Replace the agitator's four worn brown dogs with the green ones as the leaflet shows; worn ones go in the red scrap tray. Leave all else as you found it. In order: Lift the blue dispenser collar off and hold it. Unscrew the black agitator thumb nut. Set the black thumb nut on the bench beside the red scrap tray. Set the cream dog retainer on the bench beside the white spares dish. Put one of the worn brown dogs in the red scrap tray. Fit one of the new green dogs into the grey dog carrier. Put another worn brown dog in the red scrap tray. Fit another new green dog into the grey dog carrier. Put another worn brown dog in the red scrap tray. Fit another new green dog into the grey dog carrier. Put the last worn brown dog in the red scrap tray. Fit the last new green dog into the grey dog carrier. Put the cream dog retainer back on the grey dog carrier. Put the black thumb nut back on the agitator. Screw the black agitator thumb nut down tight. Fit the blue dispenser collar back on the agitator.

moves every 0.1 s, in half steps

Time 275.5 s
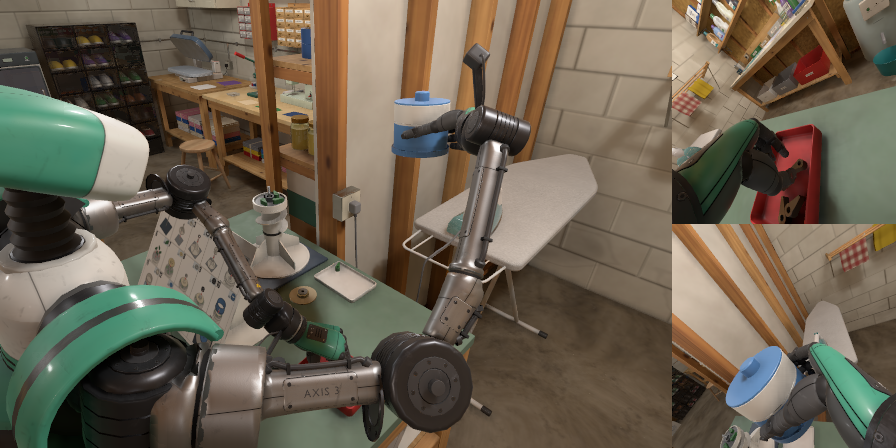C530 R545554432441537571577500564091t515489623i520596626m503595626r487593622l472594607e523593326 L500672392519598508403518513009t515470624i515437625m506456574r490459565l478460558e416594452

Rt502535504 L501456539502486506500r500501501l500501501
L503474568504472512500l500501501
L506488588504464515500
L507494600505460516500e492476506
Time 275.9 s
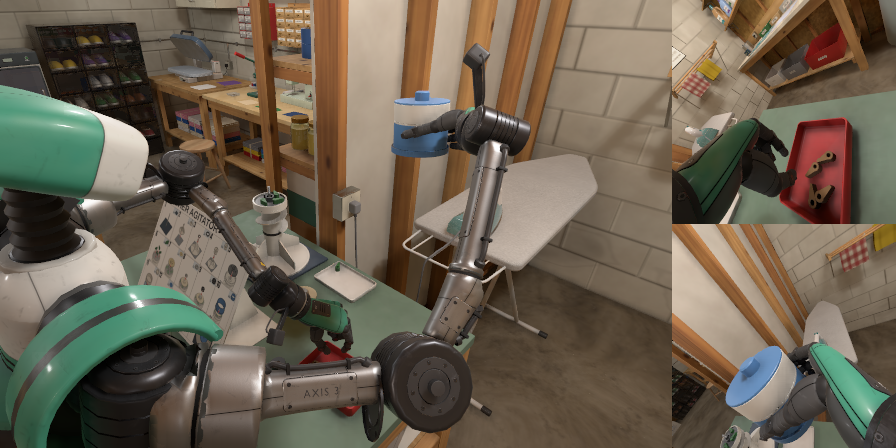C530 R545554432441537571577500564091t515489623i520596626m503595626r487593622l472594607e523593326 L500666406510599513401511496011t515472624i516435625m506456574r490460566l478461559e414587454

L506496602505460516500e497478502
L506496602504462515500e497484502
L505498604503474510500
L503496605504486505500
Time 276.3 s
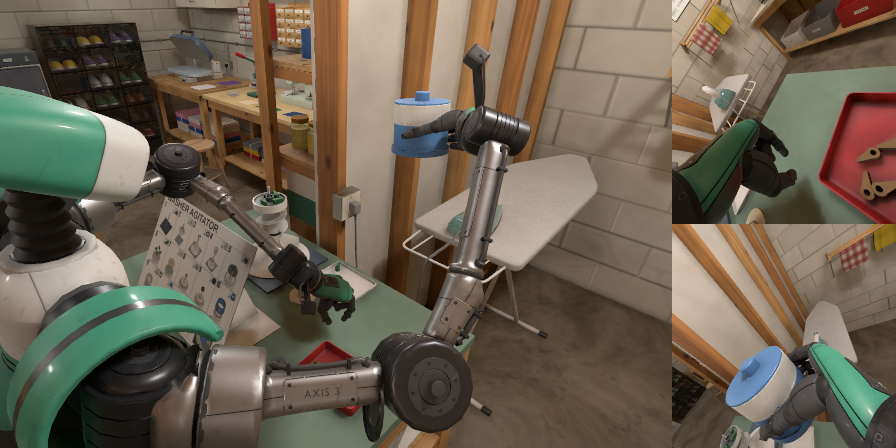C530 R545554432441537571577500564091t515489623i520596626m503595626r487593622l472594607e523594326 L501665428496599516404501471011t515472624i516435625m506456574r490460566l478461560e412584455

L502498603
L502498603e468492517
L502500603
L504498602500500500500
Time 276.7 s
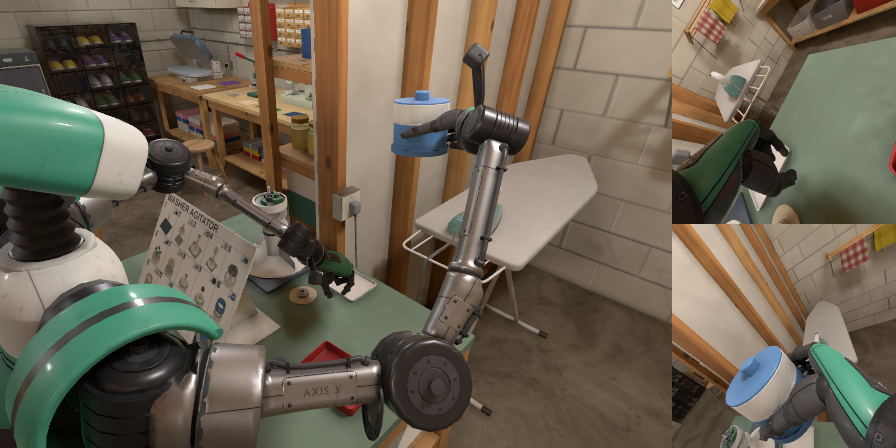C530 R544553432441537571577500564091t515489623i520596626m503595626r487593622l472594607e523593326 L501665452495599517405501468011t515472624i516435625m506456574r490460566l478461560e405582459

L501500602
L502496603500500500500
L502498603
L502498603e498510501
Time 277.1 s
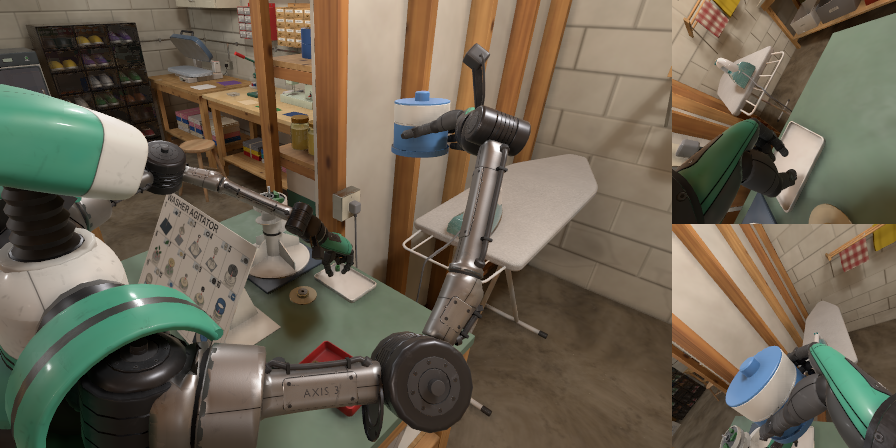C530 R545554432441537571577500564091t515489623i520596626m503595626r487593622l472594607e523593326 L501665474494599516405500468011t515472624i516435625m506456574r490460566l478461560e402584460

L503498598e506510498
L503500588
L501512569
L501526549
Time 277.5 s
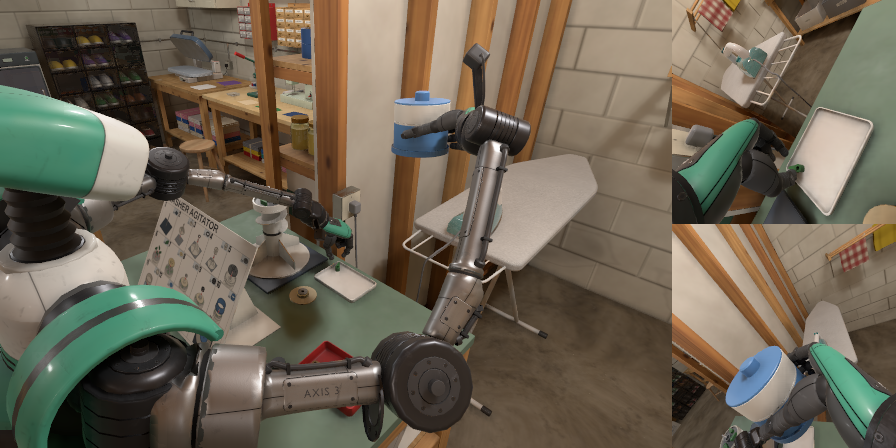C530 R545554432441537571577500564091t515489623i520596626m503595626r487593622l472594607e523593326 L502666493495599516405500468011t515472624i516435625m506456574r490460566l478461560e404588459

L501532524
L502526509
L501516502
hold
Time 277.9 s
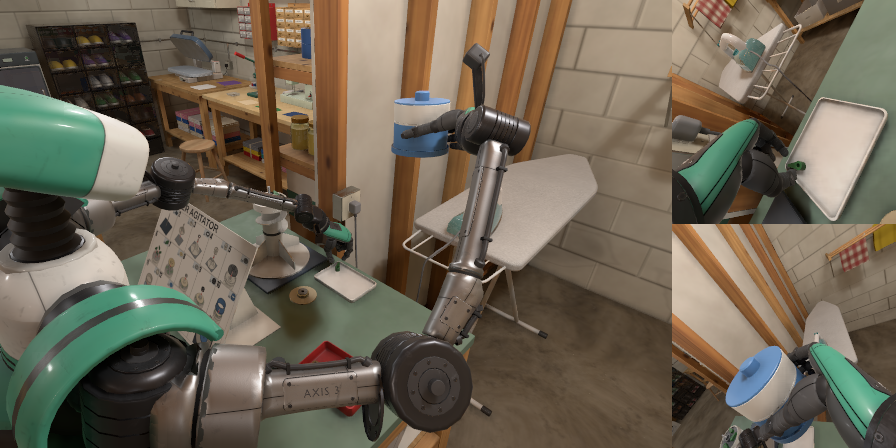C530 R545554432441537571577500564091t515489623i520596626m503595626r487593622l472594607e523593326 L502672497495599516405500468011t515472624i516435625m506456574r490460566l478461560e406593458

L499498498500500500500
L499498498
Rt500535504
hold
hold
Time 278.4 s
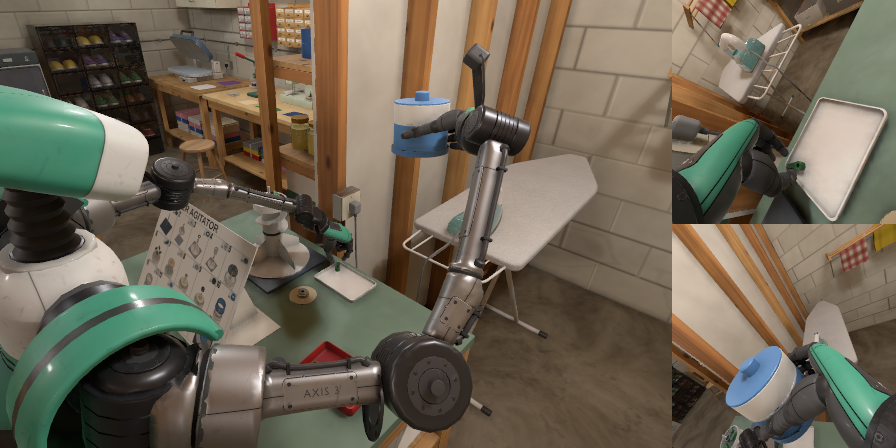C530 R545554432441537571577500564091t515489623i520596626m503595626r487593622l472594607e523593326 L502672497495599516405500468011t515472624i516435625m506456574r490460566l478461560e406593458

L500512503
L498524504
L498528504
L498524504
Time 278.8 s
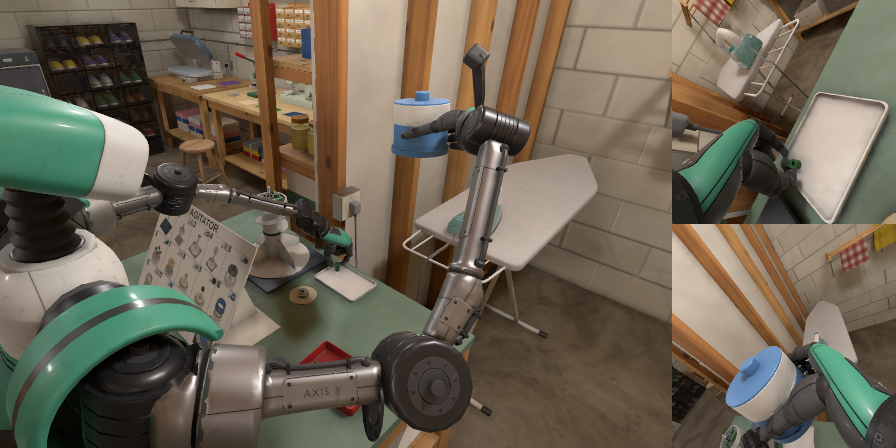C530 R545554432441537571577500564091t515489623i520596626m503595626r487593622l472594607e523593326 L502677498495599516405500468011t515472624i516435625m506456574r490460566l478461560e407596457

L498522501
L500516500
L500510500
hold
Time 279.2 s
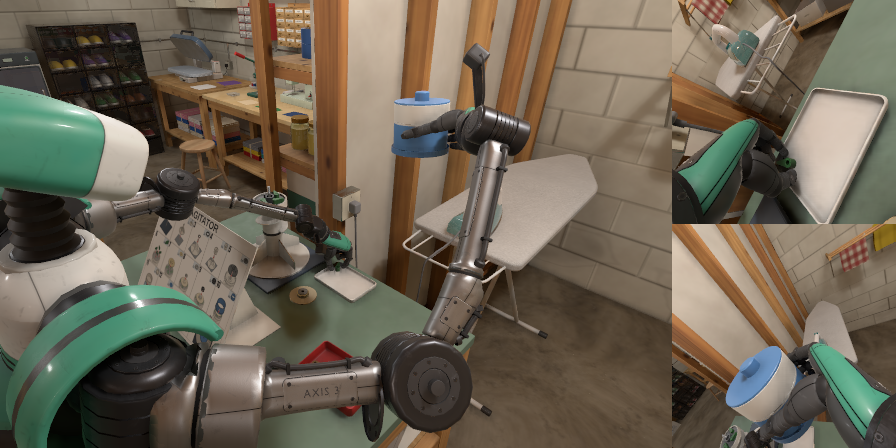C530 R545554432441537571577500564091t515489623i520596626m503595626r487593622l472594607e523593326 L502680498495599516405500468011t515472624i516435625m506456574r490460566l478461560e408599456

hold
Lt500497500i500502500
Lt500495500i500504500
hold
Lt500495500i500505500
Lt500495500i500505500
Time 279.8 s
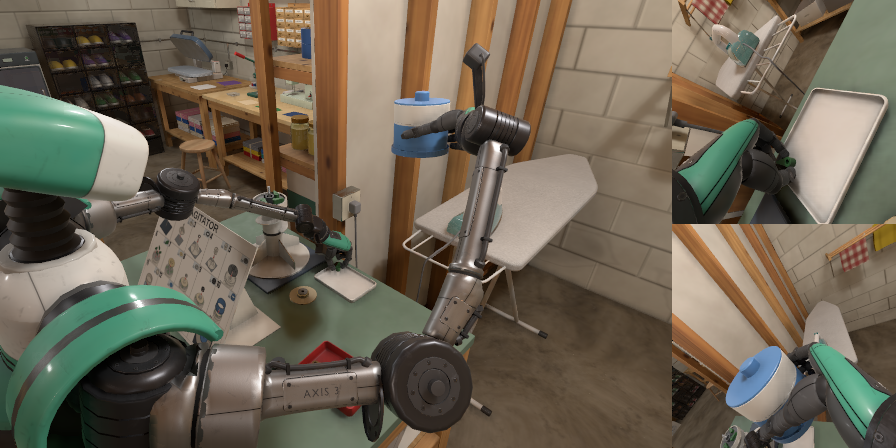C530 R545554432441537571577500564091t515489623i520596626m503595626r487593622l472594607e523593326 L502680498495598516405500468005t515468624i516438625m506456574r490460566l478461560e408599456

Lt500495500i500505500
Lt500498499i500502499
Lt501494498i501506498m500500498r500499499l501500499
Li501507497m500500497r500500497l501500497
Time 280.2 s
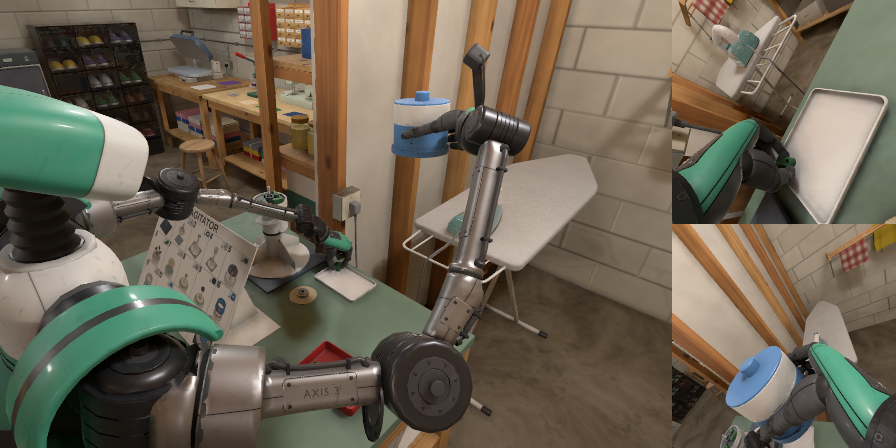C530 R545554432441537571577500564091t515489623i520596626m503595626r487593622l472594607e523594326 L502680498495598516405500468004t515466625i515439626m506456574r490460566l478461560e408599456

Lt500493498i501508498
Lm500500497r500500497
Lm500500497r500500497l500500498
Lt501493498m500500497l500500498
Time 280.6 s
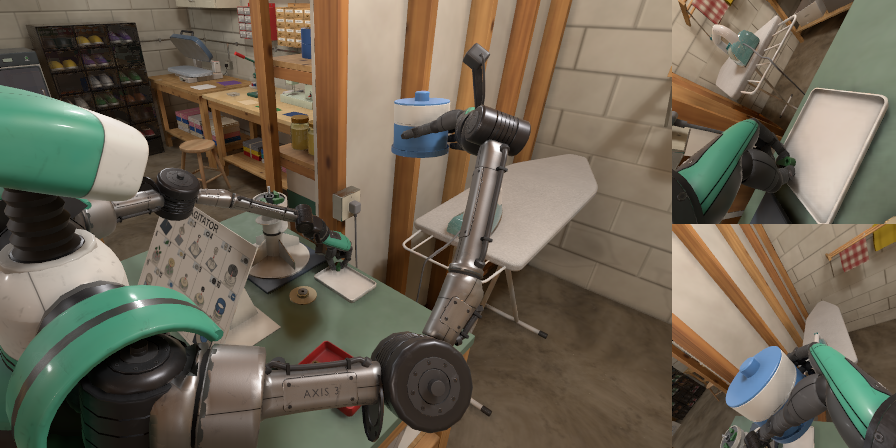C530 R545554432441537571577500564091t515489623i520596626m503595626r487593622l472594607e523593326 L502680498495598516405500468003t515466624i516440626m506456570r490460562l479461556e408599456

Lm500500497r500500497l500499498
L499498496500498500500
L498496491500494500500m500500497r500499498l500499498
L499496486500482500500t500495498i501506498e509478498
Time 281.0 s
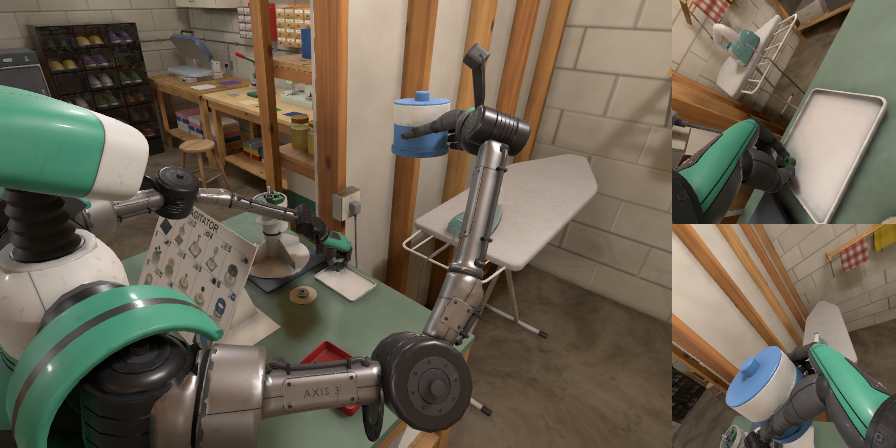C530 R545554432441537571577500564091t515489623i520596626m503595626r487593622l472594607e523594326 L502680497495598516406500467003t515465624i516440626m506456567r490460560l479460554e408598456

L500496483500470500500t500496499i501505499m500500499r500498500l500499500
L503496480500466500500m500500501r500499501l500500501
L502498479500464500500m500500502
L501496482500464500500
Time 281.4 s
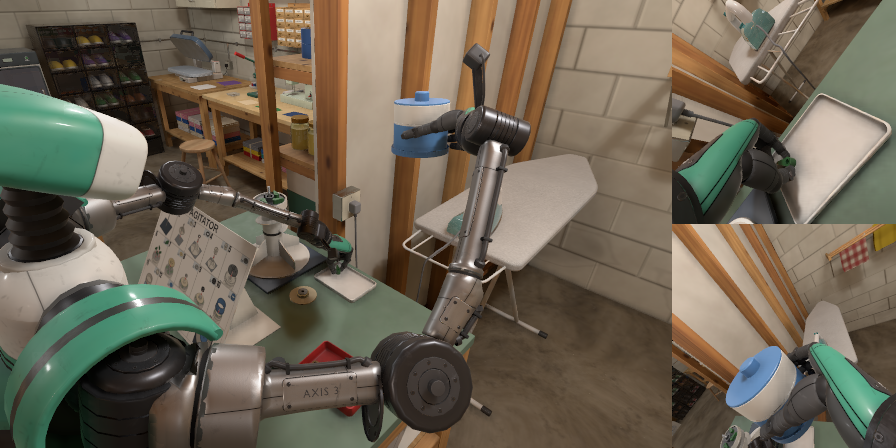C530 R545554432441537571577500564091t514489623i520595626m503595626r487593622l472594607e523593326 L502679493491599514417500445003t515466624i516440626m507456567r490458560l478460554e411594455

L500498480500464500500
L500500480501464502500
L502498479501464502500
L502498479500466500500
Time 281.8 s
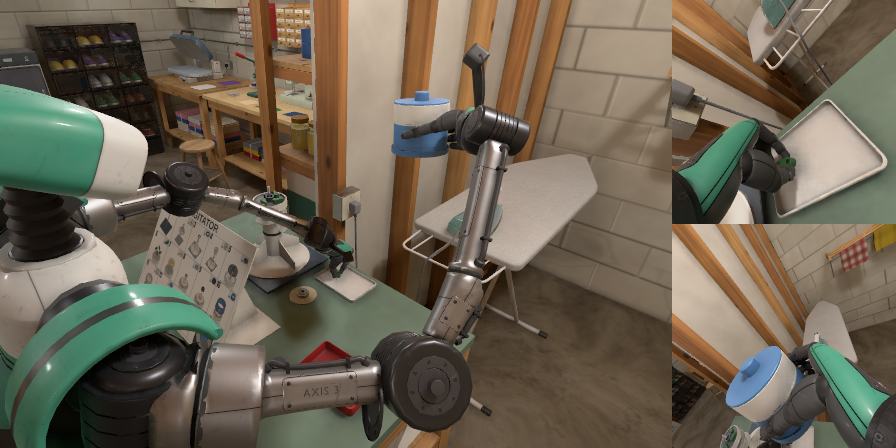C530 R545554432441537571577500564091t514489623i520595626m503595626r487593622l472594607e523593326 L502679488487598511435500424003t515466624i516440626m507456568r490458560l478460554e416594452

L500500480500468500500
L499504486500474500500
L500504490500484500500t500496499i500504499
Lt500499500i500501500
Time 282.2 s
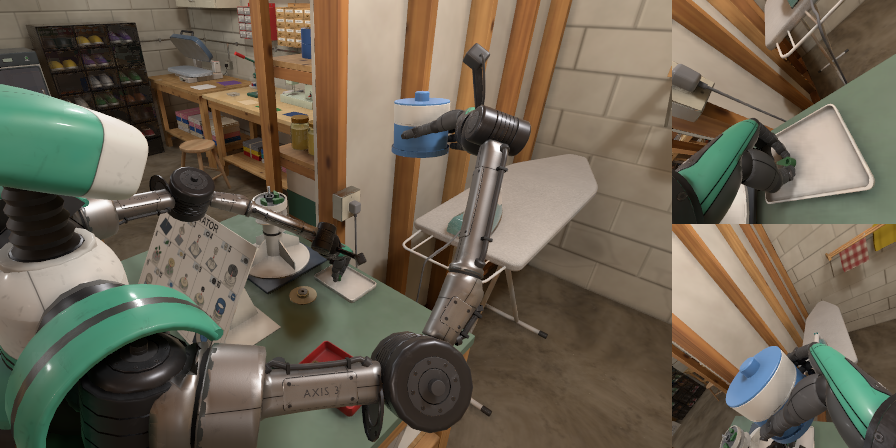C530 R545554432441537571577500564091t514489623i520595626m503595626r487593622l472594607e523593326 L502680485485599509450500413003t515466624i516440626m507456568r490458560l478460554e419596449

Lt500501500i500499500
Lt500502500i500499500
Lt500502500i500498500
Lt500502500i500497500
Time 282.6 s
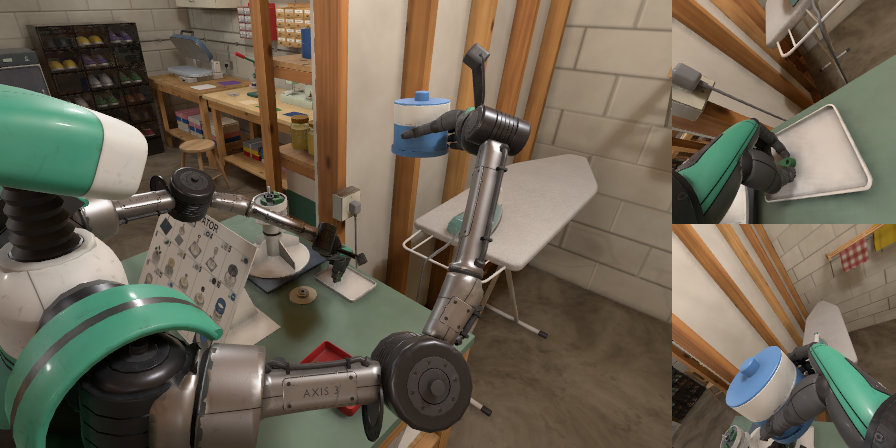C530 R545554432441537571577500564091t514489623i520595626m503595626r487593622l472594607e523593326 L502680485485599508451500413006t515468625i516439626m507456568r490458560l478460554e420596449

Lt500503500i499495500
L500500500t500502500i499495500
Li499496500
Li500497500
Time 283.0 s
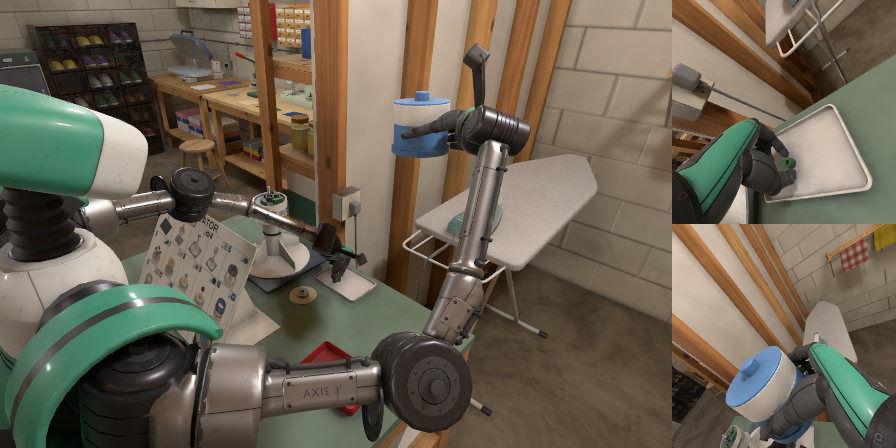C530 R545554432441537571577500564091t514489623i520595626m503595626r487593622l472594607e523593326 L502680485485599508450500413010t515471625i515436626m507456568r490458560l478460554e420596449

hold
hold
hold
L500488500
L500476500
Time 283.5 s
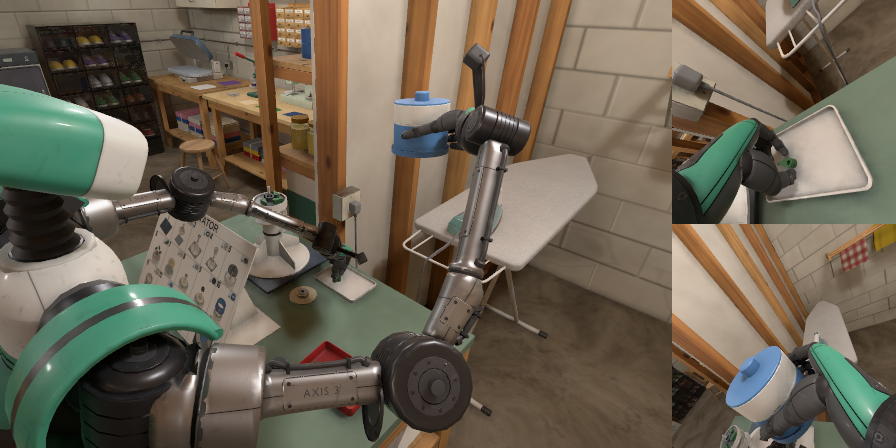C530 R545554432441537571577500564091t514489623i520595626m503595626r487593622l472594607e523593326 L502678485485599508450500413011t515471625i515433626m507456568r490458560l478460554e419595449

L498474501499506498500i500501500m500500502r500500502l500500502
L497482502496516495500i500502500m500501504r500502503l501501503
L495488504492524493500r500502503l501501504
L495488504491528492500m500501504r500501503
